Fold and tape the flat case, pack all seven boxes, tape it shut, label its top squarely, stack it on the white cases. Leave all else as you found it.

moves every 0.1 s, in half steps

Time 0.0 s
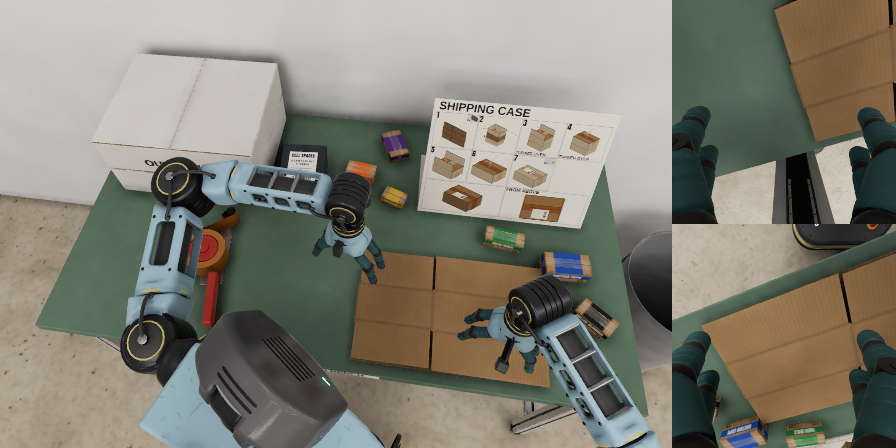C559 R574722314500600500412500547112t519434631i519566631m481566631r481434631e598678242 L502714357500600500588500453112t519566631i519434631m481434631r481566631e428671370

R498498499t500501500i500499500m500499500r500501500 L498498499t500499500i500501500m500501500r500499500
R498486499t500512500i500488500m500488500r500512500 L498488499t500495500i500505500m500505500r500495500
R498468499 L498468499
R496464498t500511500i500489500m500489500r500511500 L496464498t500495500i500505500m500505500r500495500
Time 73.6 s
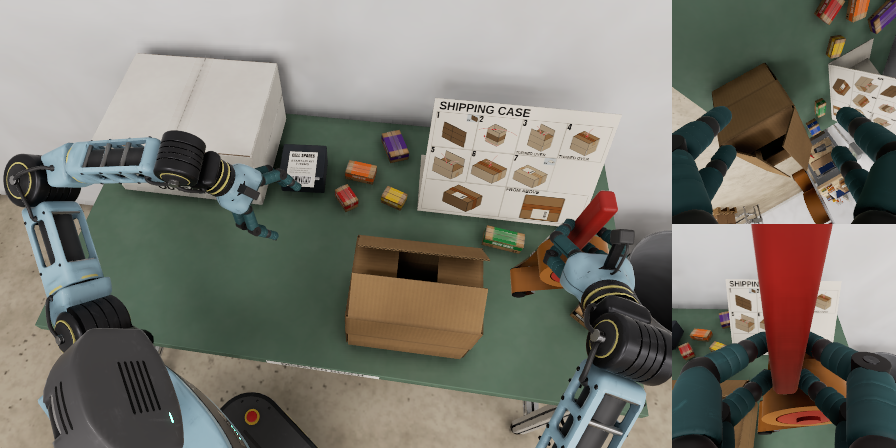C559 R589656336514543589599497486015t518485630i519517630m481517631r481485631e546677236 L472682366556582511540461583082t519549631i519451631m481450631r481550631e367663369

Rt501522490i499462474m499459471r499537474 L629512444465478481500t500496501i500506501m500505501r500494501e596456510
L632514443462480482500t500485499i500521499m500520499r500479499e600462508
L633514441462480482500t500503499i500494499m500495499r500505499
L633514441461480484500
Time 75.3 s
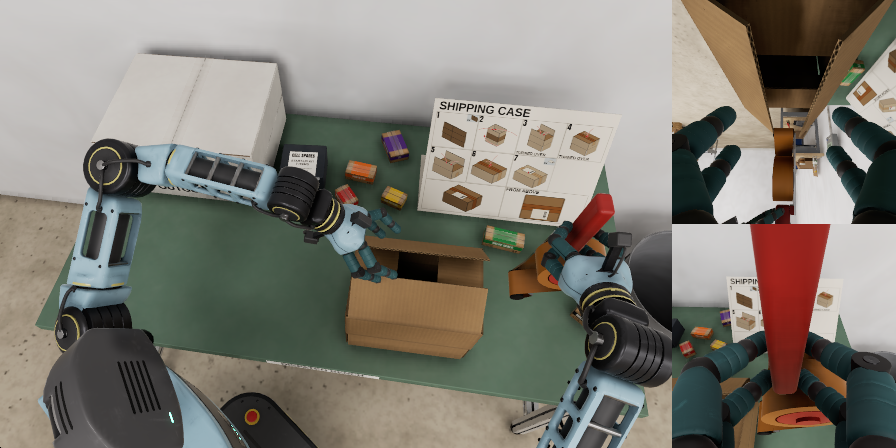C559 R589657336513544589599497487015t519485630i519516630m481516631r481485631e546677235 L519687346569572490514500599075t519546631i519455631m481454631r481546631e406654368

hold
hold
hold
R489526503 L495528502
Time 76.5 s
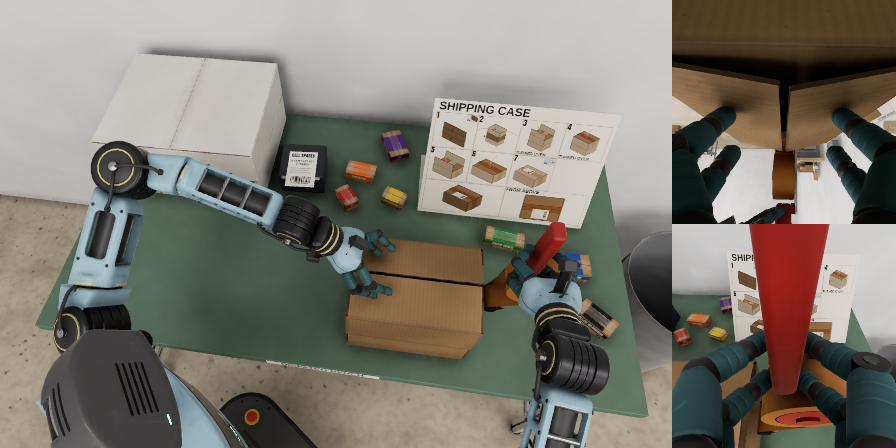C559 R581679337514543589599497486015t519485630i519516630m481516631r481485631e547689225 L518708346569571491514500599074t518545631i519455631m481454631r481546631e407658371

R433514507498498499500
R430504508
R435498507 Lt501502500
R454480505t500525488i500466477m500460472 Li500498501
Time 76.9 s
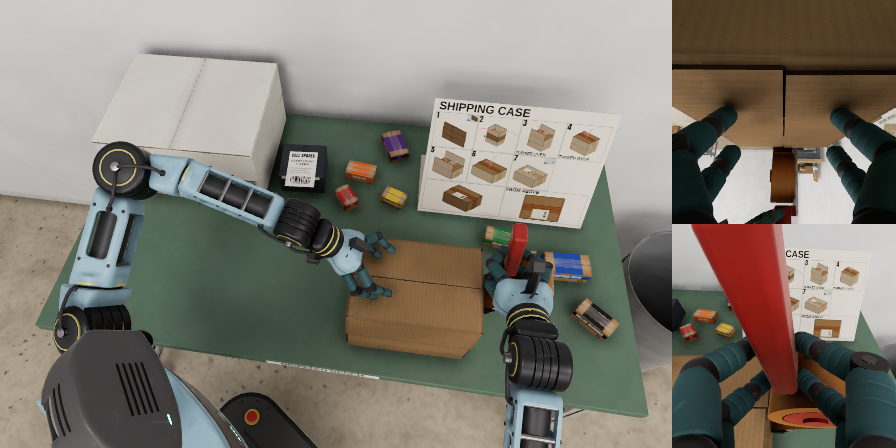C559 R572681338515544589599495486015t518482631i519513629m481516630r481485631e547689222 L518709346569572491514500599073t518544631i519456631m481454631r481546631e407659371

R471462503i500468479m500460473
R483444502 Lt501503500
R490434502t501528487i500470481 Lt502503500i500497501
R499436502502500505500 L499510502500498500500
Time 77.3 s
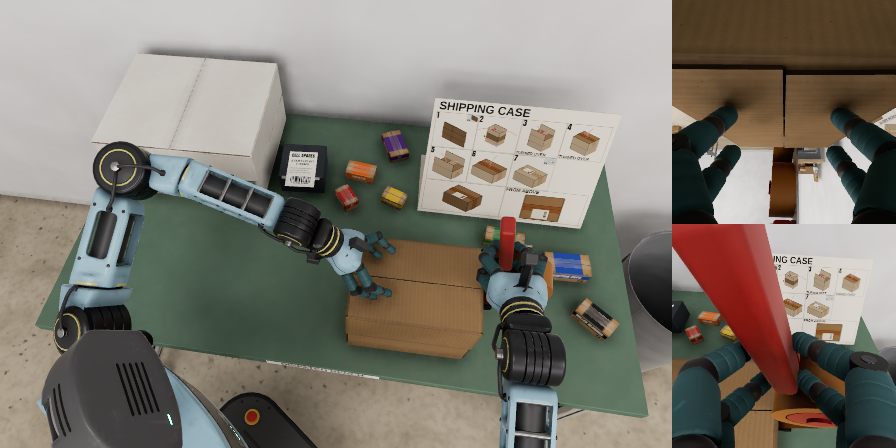C559 R569674338515544589599493487015t518481632i519512628m481517630r481485631e547687224 L518709346569572490514500599073t518545631i519456631m481454631r481546631e407659371

R505442503502500501500
R514452503501500498500 Lt502504500i500496500
R517462502500500496500
R503474504500500491500t501528486i499469480m499461474
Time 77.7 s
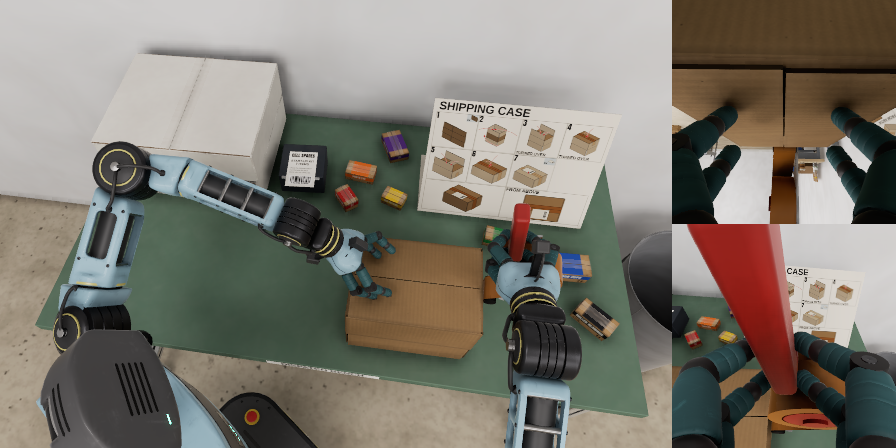C559 R571667339516544589599491487015t518482631i519514629m481516630r481485631e547684228 L518709346569572490514500599073t519545631i519455631m481454631r481546631e407659371

R479488505499500488500 Li500496500
R455496508499500488500t501526487i499466478m499461474r499539473
R436498509 Lt501504500i500495500
R425498510500500496500
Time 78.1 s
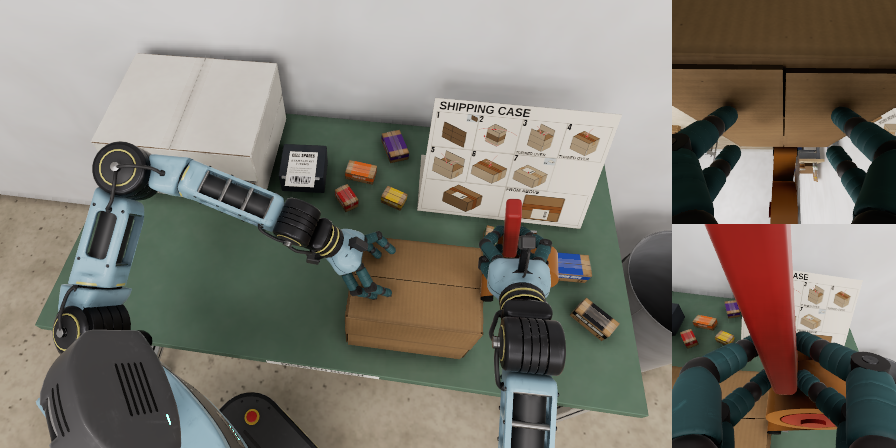C559 R567665340519543588598484487015t518483631i519514629m481516630r481485631e547683228 L518709346569572490514500599073t519545631i519456631m481454631r481546631e407659371

R417500512e499490502
R412500512500500500500i499468480m499460474r499538474e499488506
R411502514e499488511 Lt501504499i500494499
R417508512 L499500502
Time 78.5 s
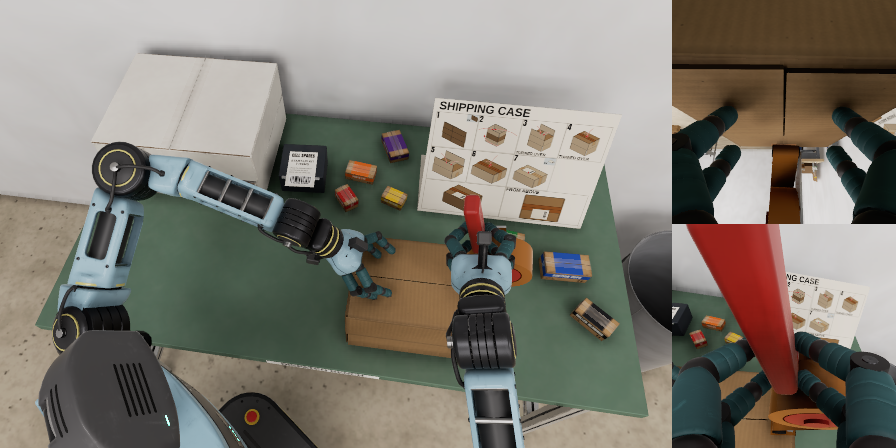C559 R553664341520542588597481486015t518482631i519513629m481517630r481485631e547681228 L518709346569572491513500599074t519546631i519455631m481454631r481546631e407659371

R423508514 L501488507
R426506511 L511476526500504500500t501503500
R428506512 L524468553500510500500i500499500
R431506511 L541474589500516500500t499498501i500503501
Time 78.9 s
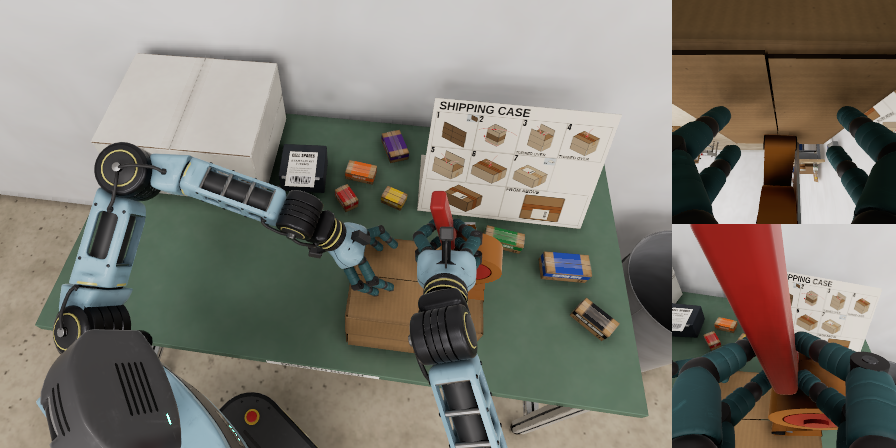C559 R541664343520542588597482486015t518482631i519514629m481517630r481485631e547680230 L520707350569572490515500599083t520549631i519450631m481454631r481546631e408660372

R434508510 L556486620500522500500t499497501
R434508510 L561500629500522500500t499497500i500503500
R434508510 L557510618499522497500i500502500
R427506509 L538526581
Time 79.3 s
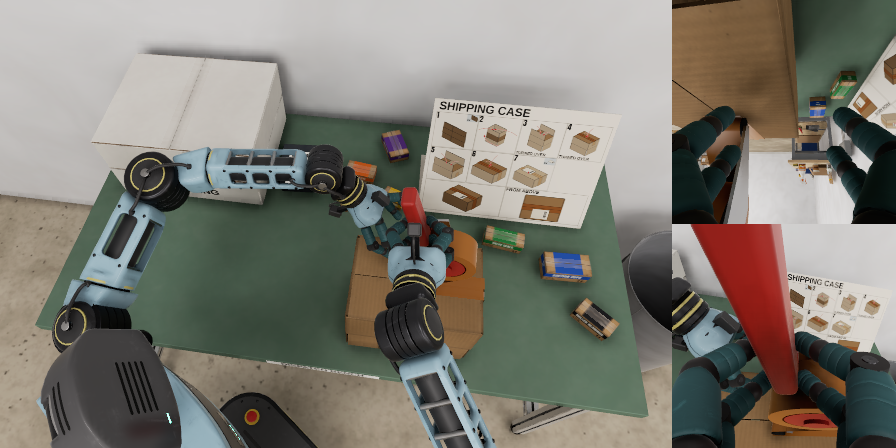C559 R531664344520542588597482487015t518482631i519514629m481517630r481485631e546678234 L529706369566573481527501596076t519546631i519454631m481454631r481546631e417671373

R422506511 L518538543
R412506512499498506500t501527486i499468481m499460475r499538473 L505534516
R405506513500498509500
R403506512
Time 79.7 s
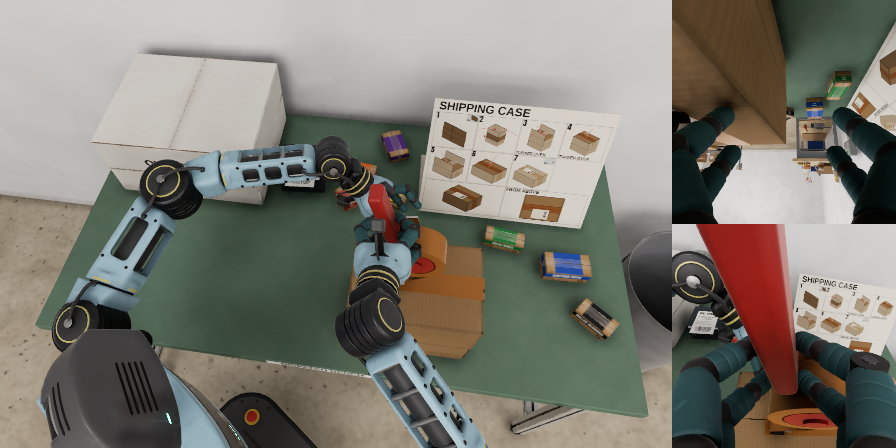C559 R518664346519543588598483487015t519483631i519514629m481517630r481485631e545675241 L532709374566571478530501595076t519546631i519453631m481454631r481546631e420675373

R407506514501500507500i499467480m499460475r499538473
R415506516
R423506514
R433512512498500499500
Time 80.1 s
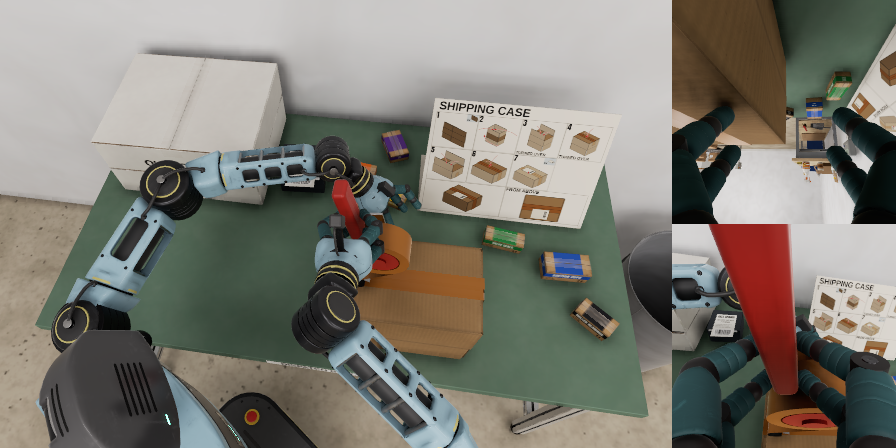C559 R503664348519543589598485487015t519483631i519515630m481517630r481486631e542671250 L532710374566571478530502595076t519546631i519453631m481454631r481546631e420676373

R443520509497500492500 Li500502501
R452526509497500480500t500526487i499466479m499461475r499538473
R458518507497500467500i499464477m499461474r499539472
R459516505495498459500 Li500503501
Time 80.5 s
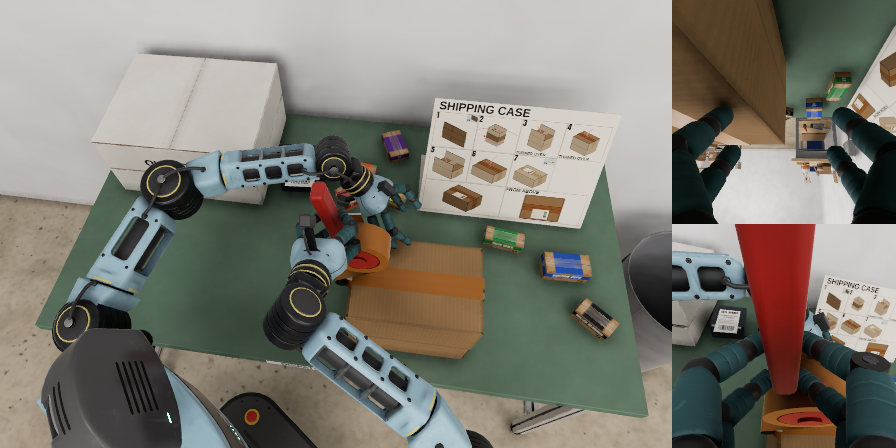C559 R495668349522542588596476487015t519484630i519516630m481516631r481485631e539668256 L532710375566571478530502595077t519546631i519452631m481454631r481546631e420676373

R459516505493500453500 Li500504501
R456520506494500452500
R452524506494500447500
R446530508494500447500t500522489i499462476m499461474r499539473 Li500504501
